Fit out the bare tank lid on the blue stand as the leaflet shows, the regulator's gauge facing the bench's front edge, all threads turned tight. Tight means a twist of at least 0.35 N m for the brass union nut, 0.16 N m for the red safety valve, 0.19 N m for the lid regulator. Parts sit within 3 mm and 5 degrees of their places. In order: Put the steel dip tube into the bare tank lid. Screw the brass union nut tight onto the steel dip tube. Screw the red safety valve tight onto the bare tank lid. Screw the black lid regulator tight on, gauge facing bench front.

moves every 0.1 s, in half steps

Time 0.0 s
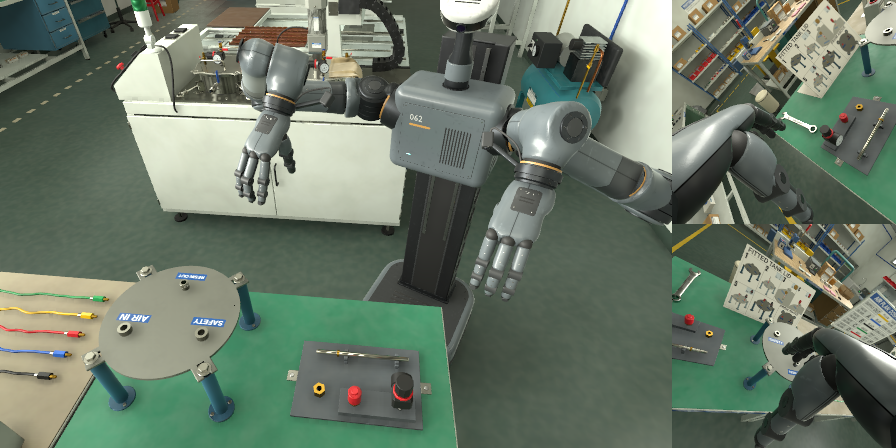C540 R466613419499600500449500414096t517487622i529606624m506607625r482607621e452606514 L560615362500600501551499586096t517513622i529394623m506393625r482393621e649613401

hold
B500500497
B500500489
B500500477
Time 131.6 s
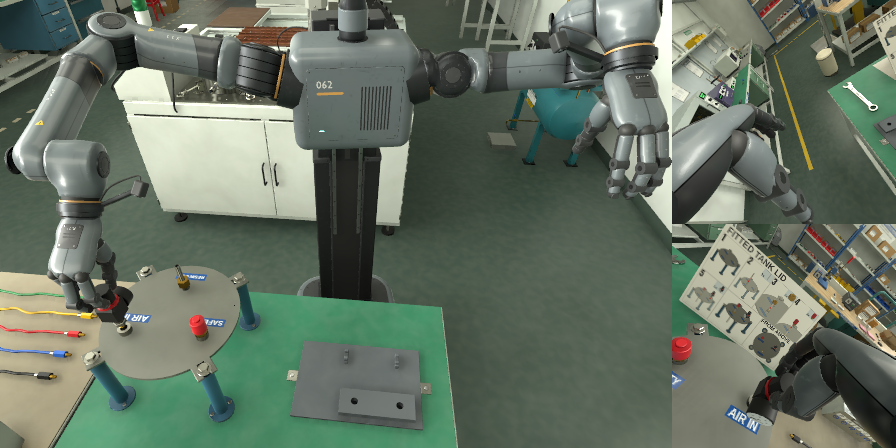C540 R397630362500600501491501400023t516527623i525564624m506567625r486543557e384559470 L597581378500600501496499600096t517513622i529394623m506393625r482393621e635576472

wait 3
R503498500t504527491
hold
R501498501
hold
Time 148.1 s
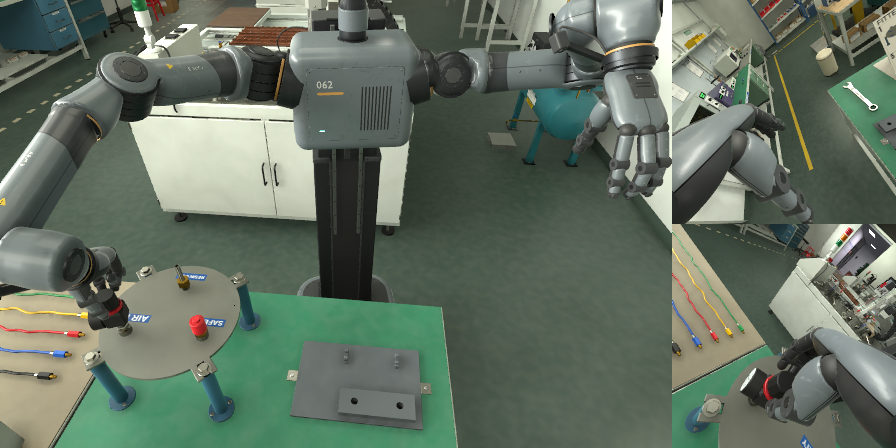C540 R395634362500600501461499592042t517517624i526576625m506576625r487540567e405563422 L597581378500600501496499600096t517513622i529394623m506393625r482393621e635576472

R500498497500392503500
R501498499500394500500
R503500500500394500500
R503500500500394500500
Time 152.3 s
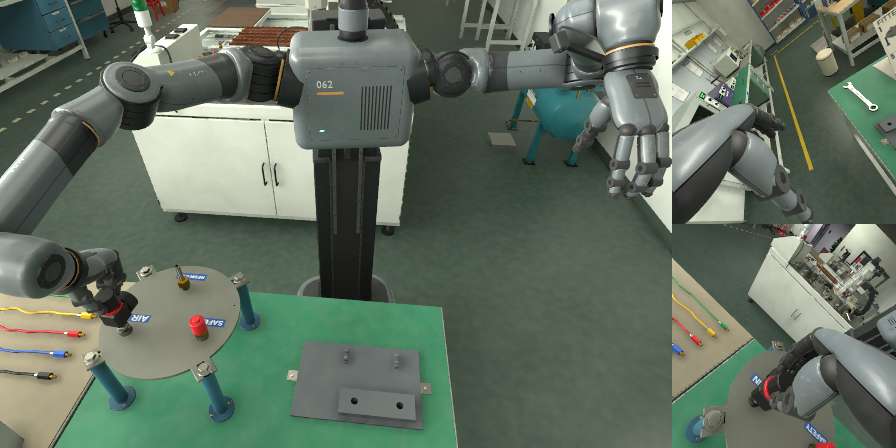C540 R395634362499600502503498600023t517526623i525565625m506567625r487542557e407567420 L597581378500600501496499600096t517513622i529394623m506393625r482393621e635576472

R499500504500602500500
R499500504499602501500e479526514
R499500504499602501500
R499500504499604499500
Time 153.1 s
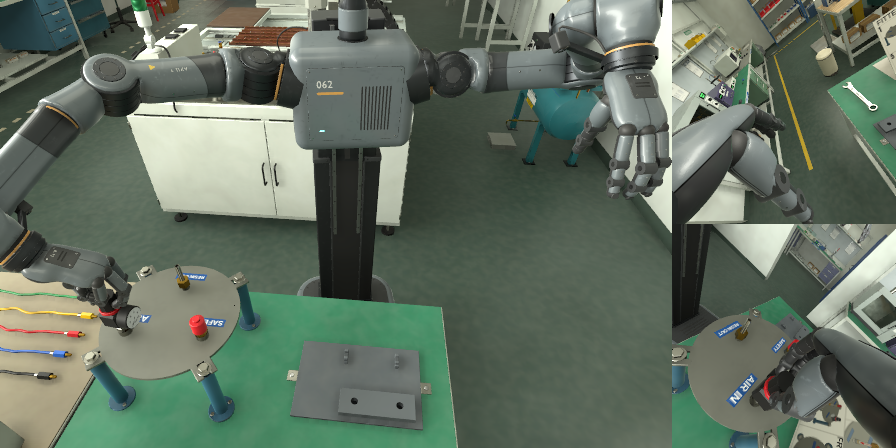C540 R396634363499600502600501498023t517526623i525565625m506567625r487542557e391570438 L597581378500600501496499600096t517513622i529394623m506393625r482393621e635576472

R501498501497604500500
R501498501497602500500
R501498501497604500500
R501498501497602500500
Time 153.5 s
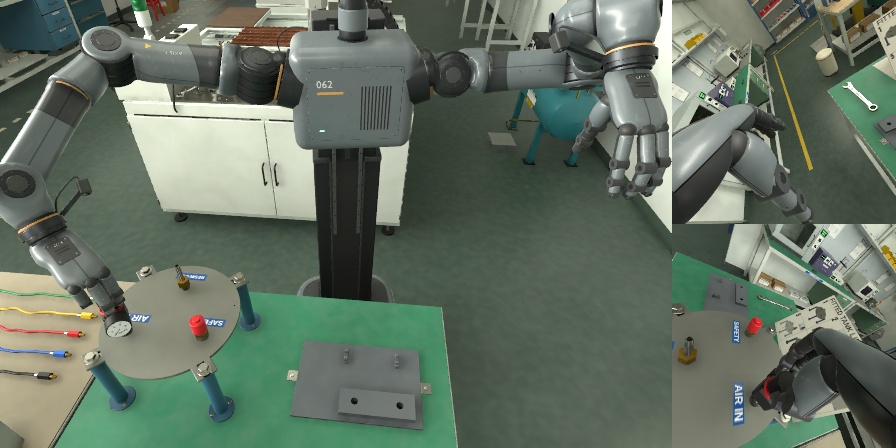C540 R397634363500600502569501428023t517527623i525565625m506567625r487542557e384563459 L597581378500600501496499600096t517513622i529394623m506393625r482393621e635576472

R501498501497588500500
R501498501499574501500
R501498501499562501500
R501498501499536501500
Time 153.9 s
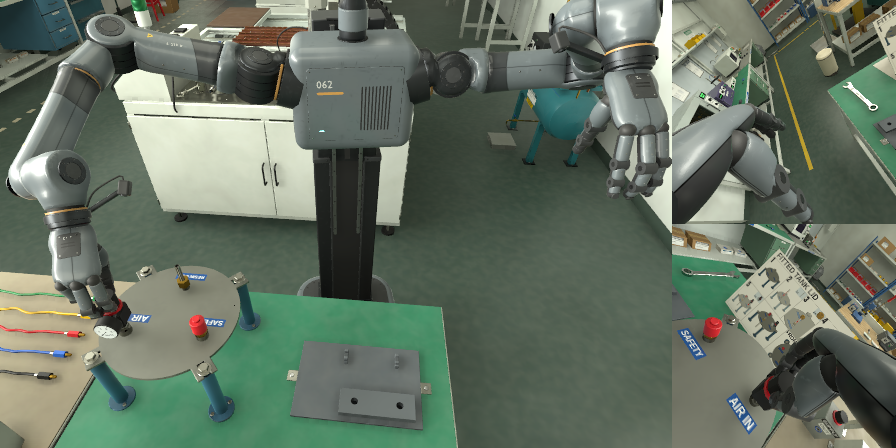C540 R397635362500600501524501403023t517526623i525565625m506567625r487542557e383560468 L597581378500600501496499600096t517513622i529394623m506393625r482393621e635576472

hold
hold
Rt504525492m500486495r500501499
Rt502513497i499493498m500493498
R501498501500498500500t499500500i500501500m500499500r500499500
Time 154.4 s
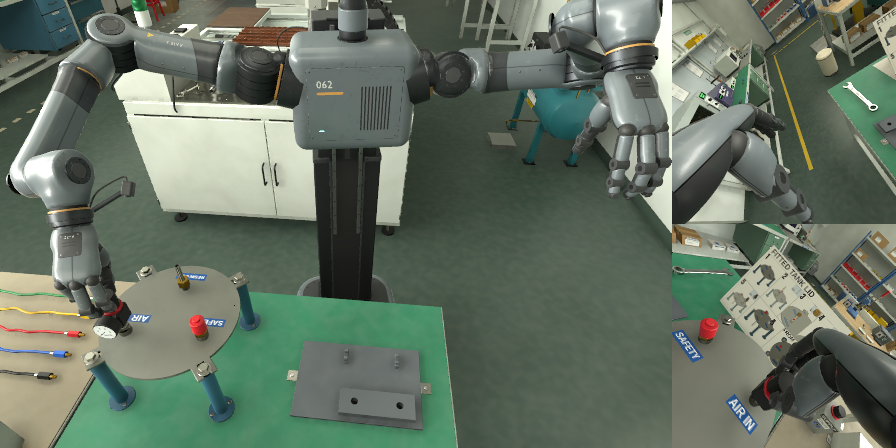C540 R397634362500600501522501403024t517526623i525566625m506567625r486543556e383560469 L597581378500600501496499600096t517513622i529394623m506393625r482393621e635576472

R500498503500496500500t500499500m500501500r500499501
R500500503500490500500t500499500i500502500m500502500
R500500503500466500500t500498500i500502500
R500500503500442500500t500497500i500503500m500503500
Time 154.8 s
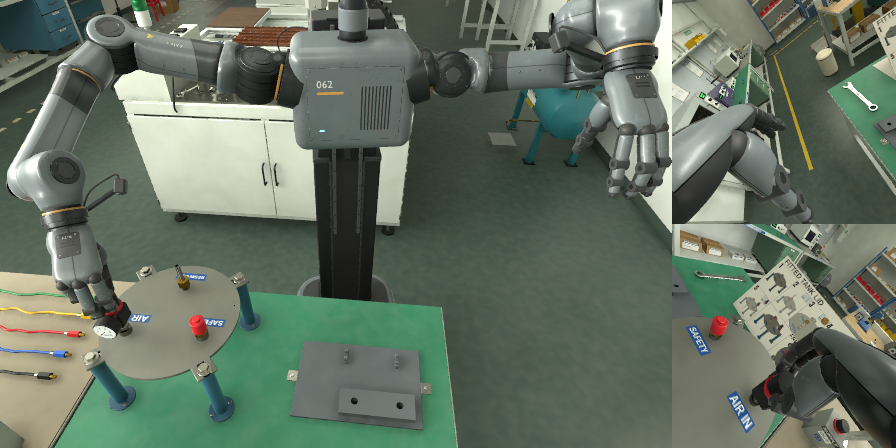C540 R397634363500600502540501408029t517524624i526569625m506570625r487542557e383560468 L597581378500600501496499600096t517513622i529394623m506393625r482393621e635576472

R499502501500428500500t500493500i501508500m500508499r500499504
R497500500500414500500i501507500m500508499r500499505e506512443
R497500500500404500500m500504499r500499506
R499498499499400499500i500501500r500500505
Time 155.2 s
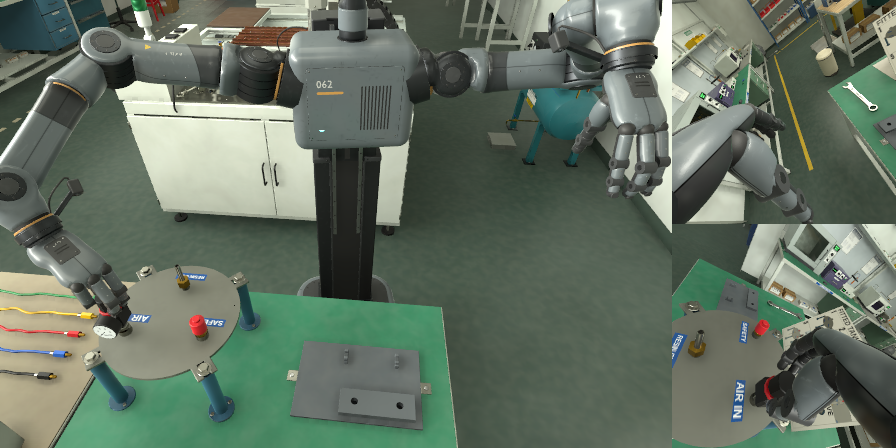C540 R396634363500600501588500453042t517518624i526576625m506577624r487540563e385563456 L597581378500600501496499600096t517513622i529394623m506393625r482393621e635576472

R499502499500398500500r500500504
R499500499501398501500m500499500
R497500500501400501500
R499500499501400501500r500500501
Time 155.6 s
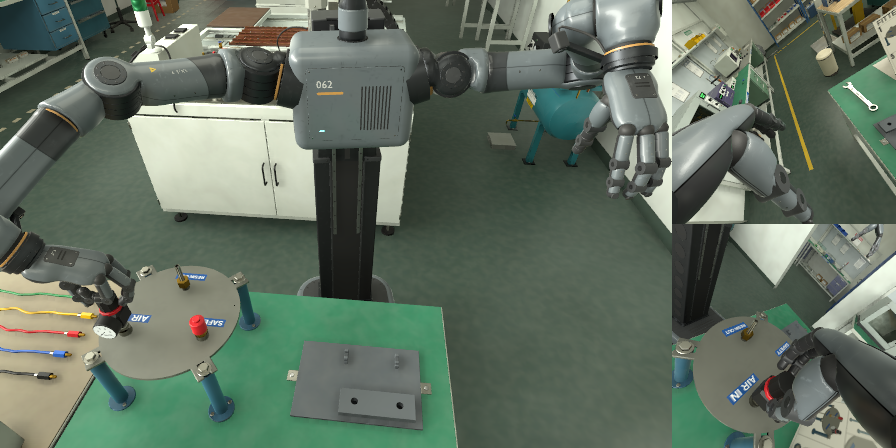C540 R396634363501600501596499527042t516517624i526576625m506576624r487541566e392571436 L597581378500600501496499600096t517513622i529394623m506393625r482393621e635576472

R499500499500400503500
R499500499500400503500
R499500499502400504500
R499500499502400504500e544482459
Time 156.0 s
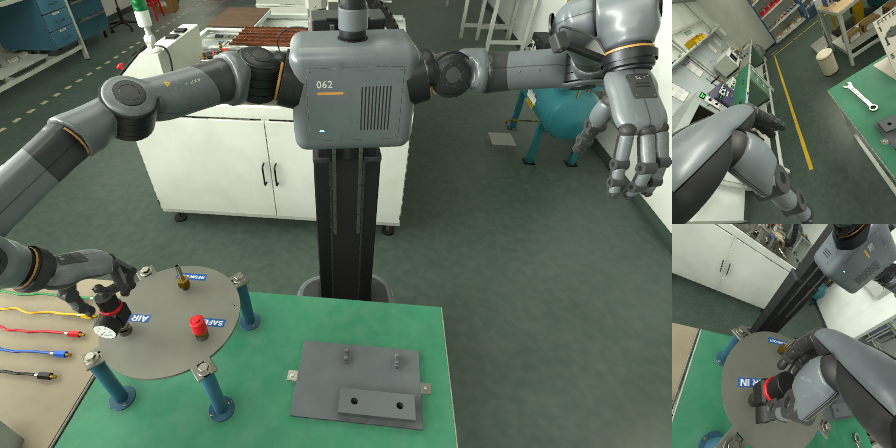C540 R396634363501600501551499586042t516517624i526576625m506576624r487541567e403574422 L597581378500600501496499600096t517513622i529394623m506393625r482393621e635576472

R497500500500400503500
R497498497500400503500
R497498497500400503500
R497498497500398503500
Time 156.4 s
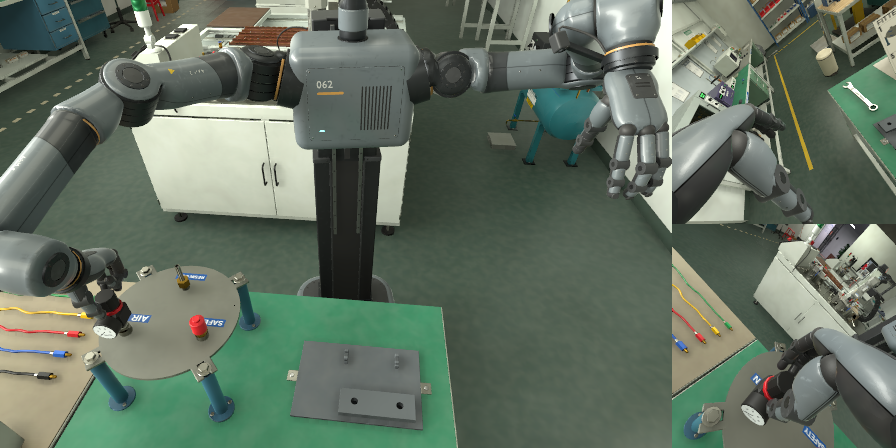C540 R395634362501600501478499598042t516517624i526576625m506576624r487541567e407566420 L597581378500600501496499600096t517513622i529394623m506393625r482393621e635576472

R499500499500400503500
R500500500499400501500
R501498499499400501500e476454543
R501498499499400501500
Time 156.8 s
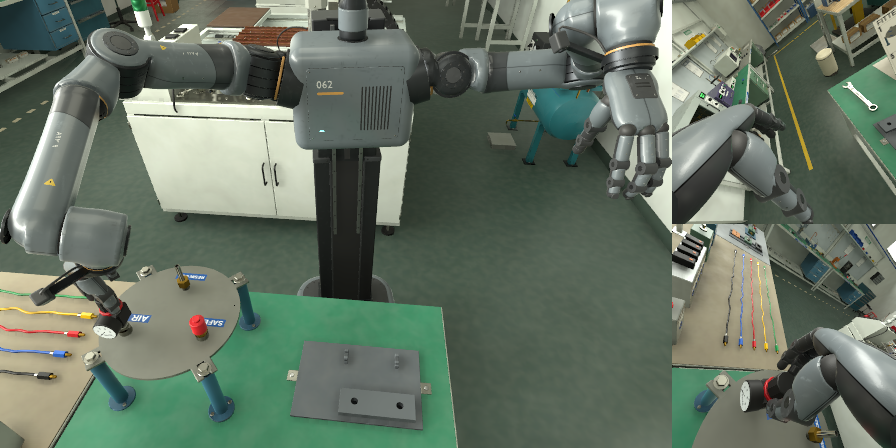C540 R395634362499600501416499554042t516517624i526576625m506576624r487541567e402556427 L597581378500600501496499600096t517513622i529394623m506393625r482393621e635576472

R501500499500400500500
R503500500500402500500
R503498500500402500500
R503498500499400499500
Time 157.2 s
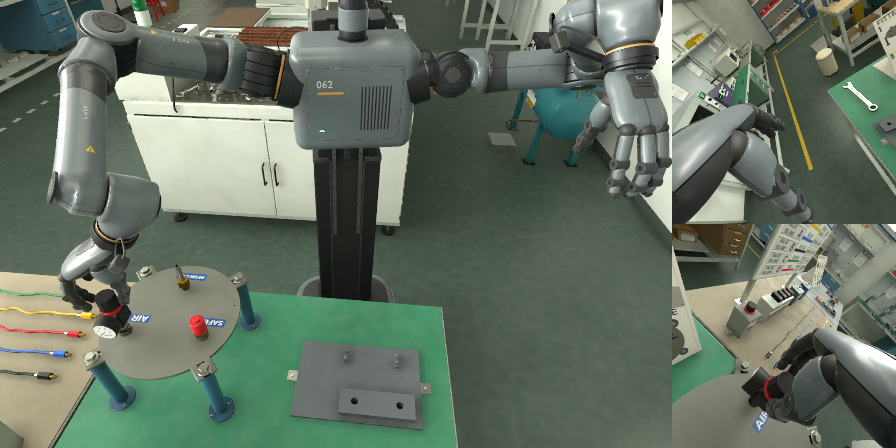C540 R396634361499600501402499481042t516517624i526576625m506576624r487541567e394552442 L597581378500600501496499600096t517513622i529394623m506393625r482393621e635576472

R501500501499414499500
R500500503500452500500
hold
hold
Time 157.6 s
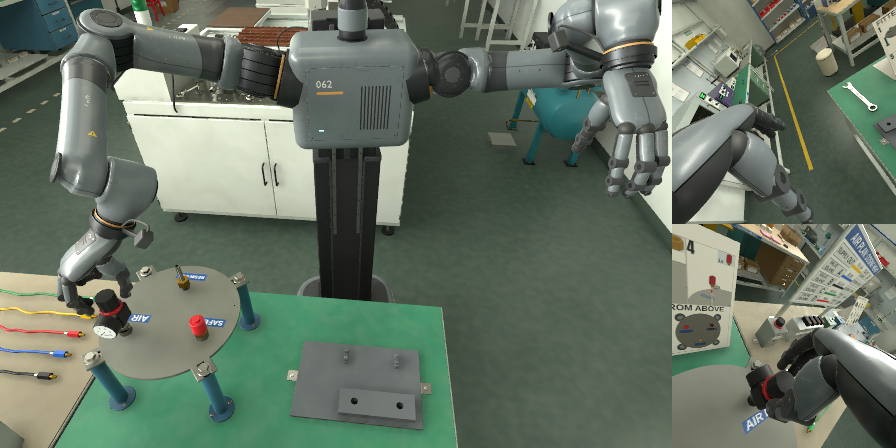C540 R396634362499600501413500452042t516517624i526576625m506576624r487541567e389554452 L597581378500600501496499600096t517513622i529394623m506393625r482393621e635576472

hold
R500500500
Rt500501500i500498500
Rt500505500i499495500m500496500
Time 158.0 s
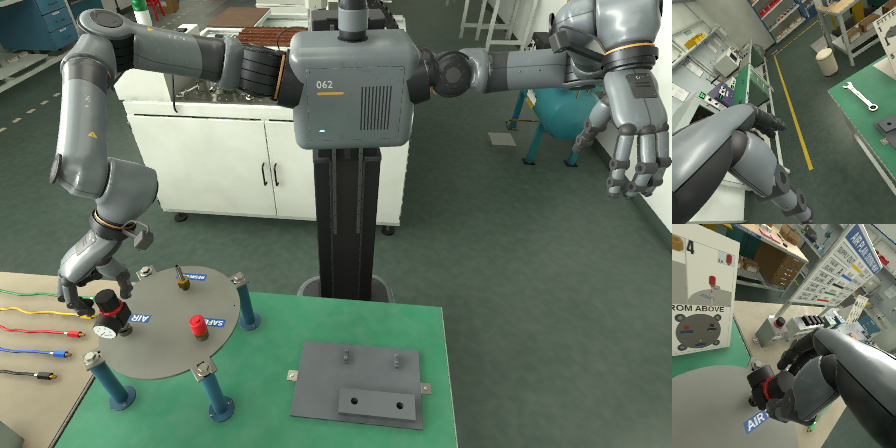C540 R396634362499600501412500452041t517518624i526575625m506576624r487541567e389554452 L597581378500600501496499600096t517513622i529394623m506393625r482393621e635576472

Ri499494500
Rt500505500i499494500m500496500
Rt500504500i499494500m500496500
Rt500504500i499494500m500496500
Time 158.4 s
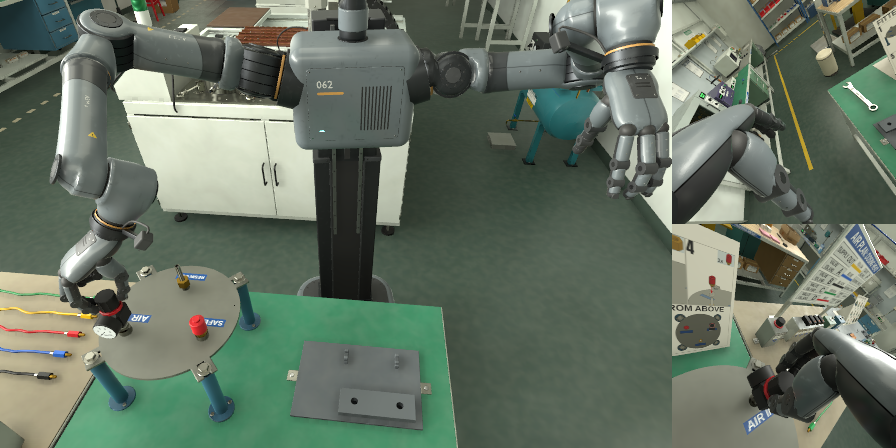C540 R396634361499600501412500452029t517523624i525568625m506571624r487541567e389554452 L597581378500600501496499600096t517513622i529394623m506393625r482393621e635576472

Rt500504500i499494500m500496500
Rt500499500i500499499m500496500
Rt500499500m500495500
Rt501509498i499493498m500498499r500500499
Rt502520495i499488497m500494497r500500497
Rt502523494i499487497m500492497
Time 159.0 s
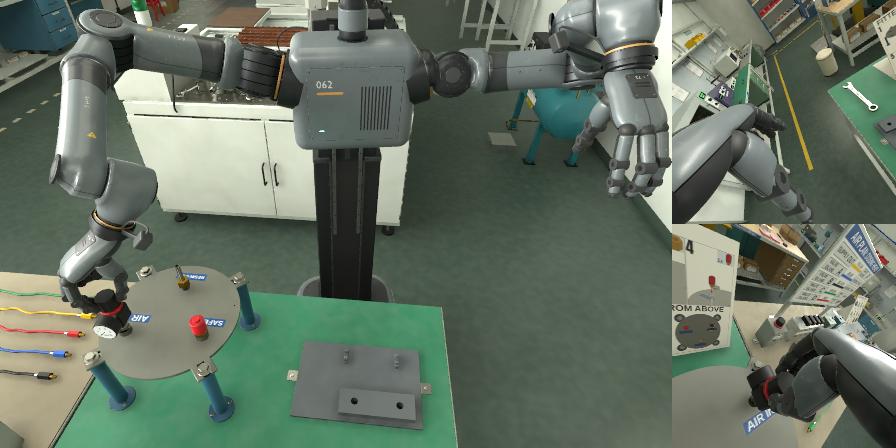C540 R396634361499600501412500452025t517525623i525565625m506567624r487541566e389554452 L597581378500600501496499600096t517513622i529394623m506393625r482393621e635576472

Rt502521494r500500497
R500498500500532500500r500500497e516486471
R497500500500576500500m500492497r500500497
R497500500500600500500i499487496r500500497
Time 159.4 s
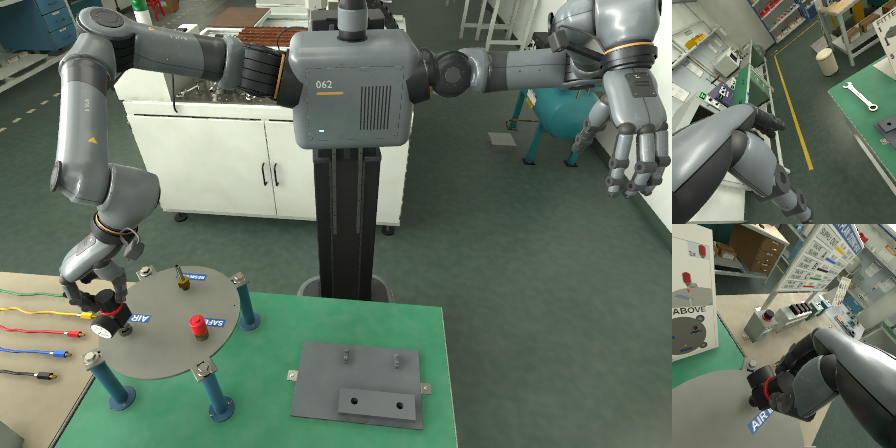C540 R396634361500600501403500478024t516526623i525565625m506567624r487541562e392552445 L597581378500600501496499600096t517513622i529394623m506393625r482393621e635576472

R497500500500608500500t503522493i499487496m500491496r500500497
R496500502500608500500t504525492i499485496m500490496 L497500500
R496500502500606500500t504528491i499484495m500489496r500501497
R496500502501606501500 L499498501
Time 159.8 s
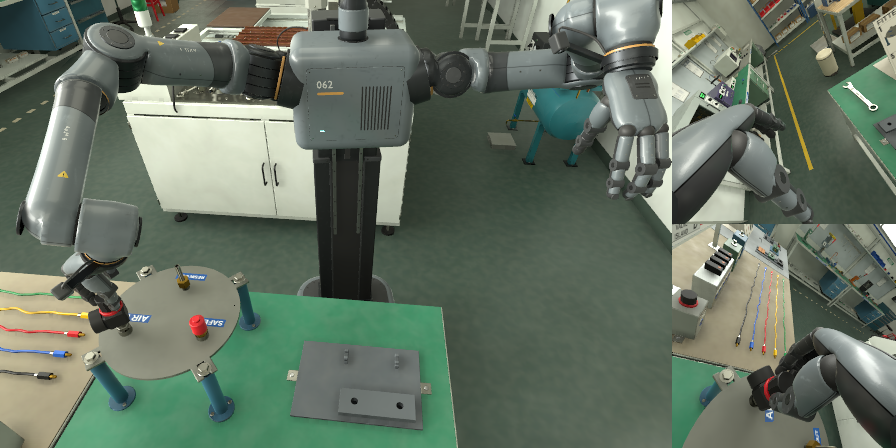C540 R395634361499600500417499556023t516526623i525564625m506567624r487541558e401556429 L597581378500600501496499600096t517513622i529394623m506393625r482393621e635575472

R499500501500606500500t504528490 L501498501
R499500501500606500500m500489495r500501499
R497500503500606500500
R499500504500606500500
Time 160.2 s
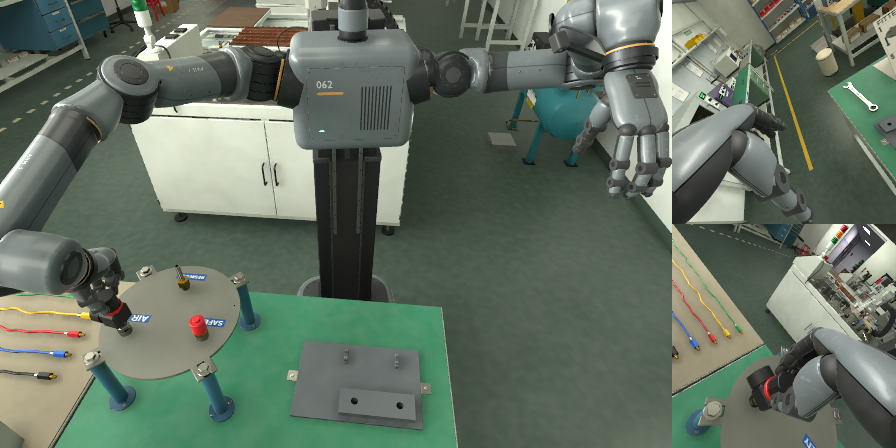C540 R395634362499600502484498599023t515526623i525565625m506567624r486542556e407566420 L597581378500600501496499600096t517513622i529394623m506393625r482393621e635576472

R499500504500606500500e500538494
R499500504500606500500
R499500504499606501500
R500500503499606501500t506528491
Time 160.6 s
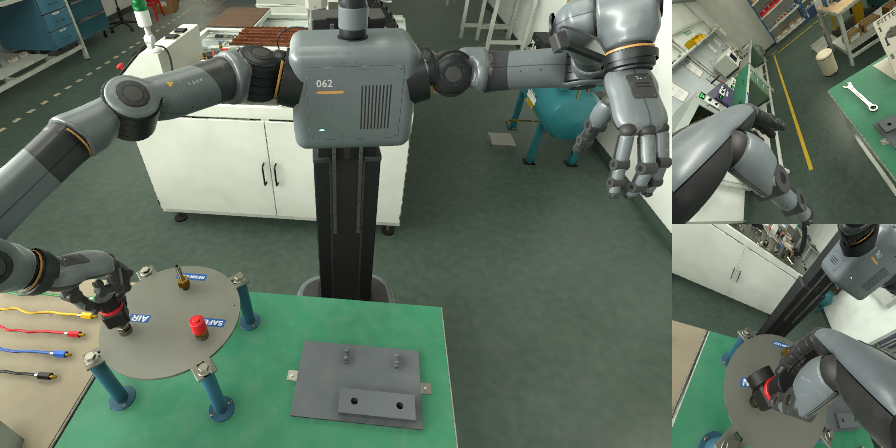C540 R395634363499600502561499579023t515526623i525565625m506567624r486542556e404573421 L597581378500600501496499600096t517513622i529394623m506393625r482393621e635575472

R500500503497606500500
R500500503497608500500
R500500503499608499500
R501498501499608499500
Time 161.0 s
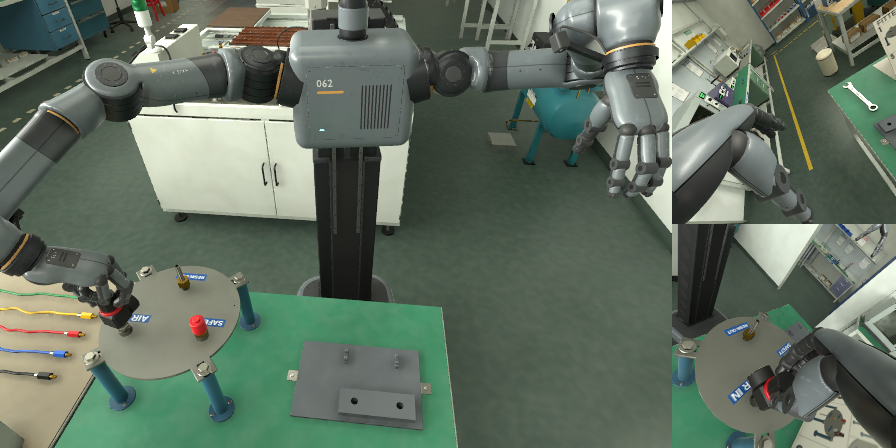C540 R396635363500600502599500510023t516526623i525565625m506567624r486542556e391570438 L597581378500600501496499600096t517513622i529394623m506393625r482393621e635575472

R501498501499608501500
R500500503499608501500
R501500501497606500500
R500498500496598502500
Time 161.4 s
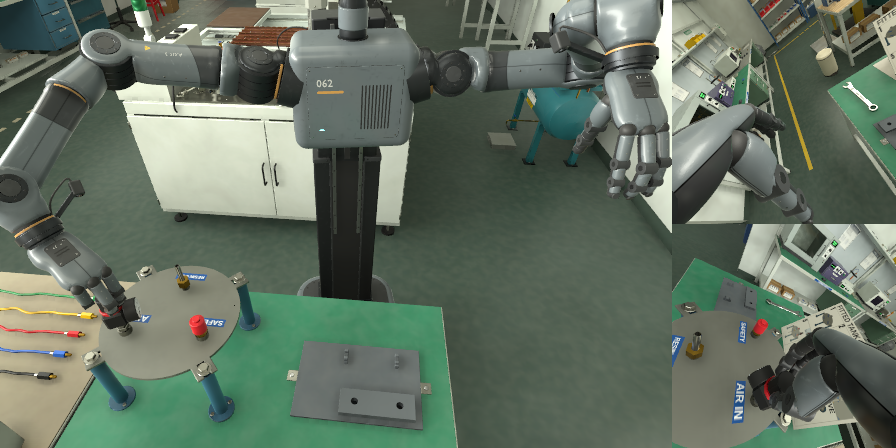C540 R397635363501600503576501435023t516526623i525565625m506567624r486542556e384563458 L597581378500600501496499600096t517513622i529394623m506393625r482393621e635575472

R500498500497586503500
R500500500499574501500
R500498500497546500500
R499498501497518500500 L497500500
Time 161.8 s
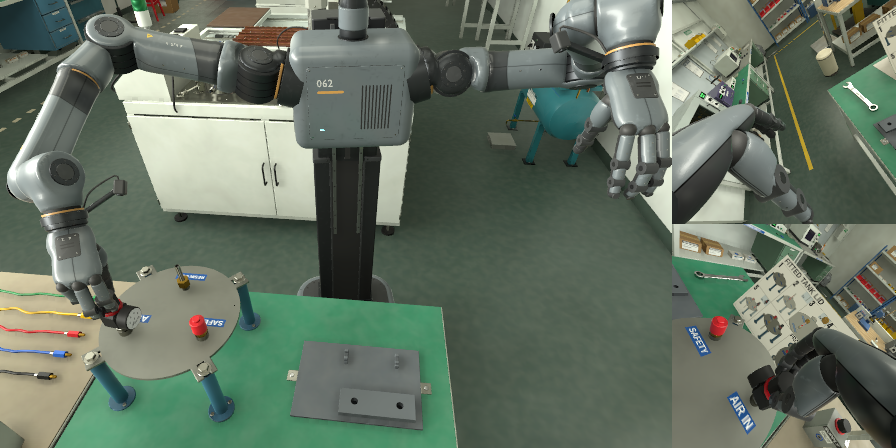C540 R397635363501600502532501405023t517526623i525565625m506567624r486542556e383560467 L597581378500600501496499600096t517513622i529394623m506393625r482393621e635575472

hold
hold
R500498503500496503500t504522493i499486496m500491497
Rt501509498i500495499m500496499
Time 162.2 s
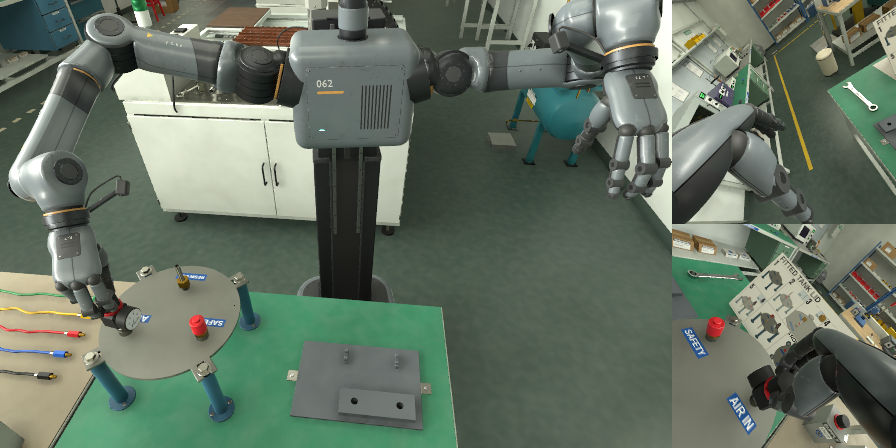C540 R397635363501600501531501405023t517526623i525565625m506567624r486542556e383559468 L597581378500600501496499600096t517513622i529394623m506393625r482393621e635575472

R501500501500494500500t500499500i500501500m500501500 L501498501
R501500501500488500500t500499500
R500500503500462500500t500498500i500501500m500502500 L500500503
R500500503500434500500t500498500i500501500m500502500
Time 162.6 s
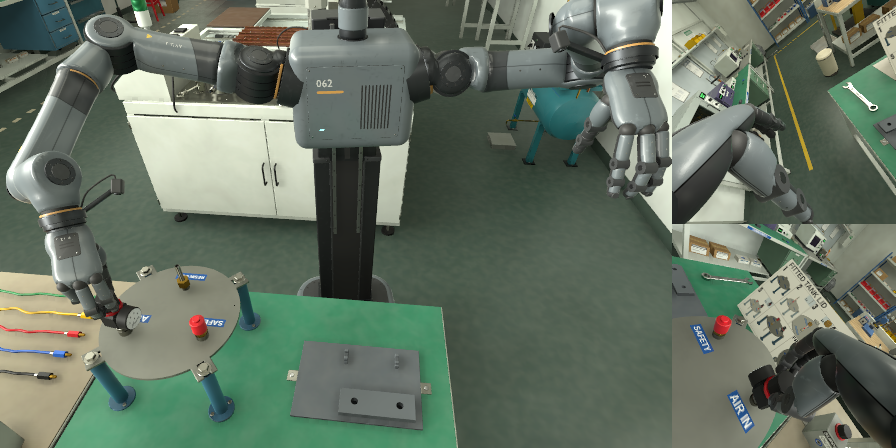C540 R397635363501600502544501410028t517525624i525568626m506570624r486542556e383560466 L597581378500600501496499600096t517513622i529394623m506393625r482393621e635575472

R499500501500418500500t500495500i500505500m500504500r500500501
R499502501500408500500t500493500i501510499m500509500r500499505
R497500500500400500500i501507499m500508500r500497506
R497500500500398500500m500503500r500498507
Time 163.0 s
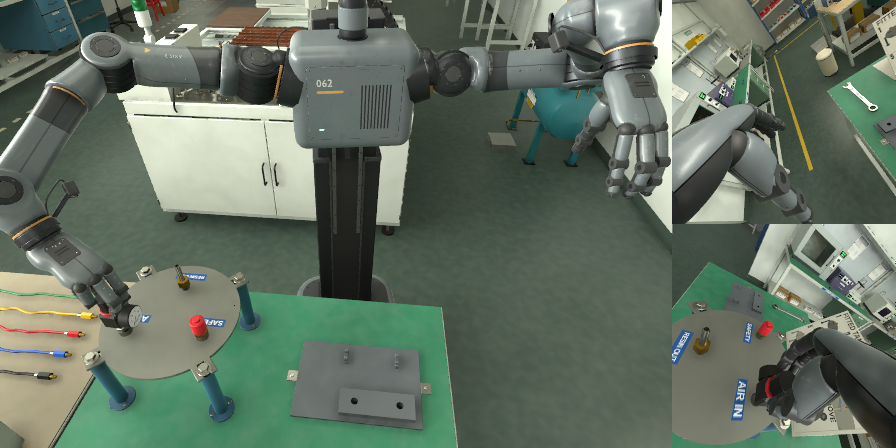C540 R396635363501600502591500459042t517518624i526576625m506578624r487541561e385566453 L597581378500600501496499600096t517513622i529394623m506393625r482393621e635576472

R499500499500400500500t500499500m500498500r500499505
R499500499500400500500r500500504e545530405
R499500499500400503500
R499498499500398503500
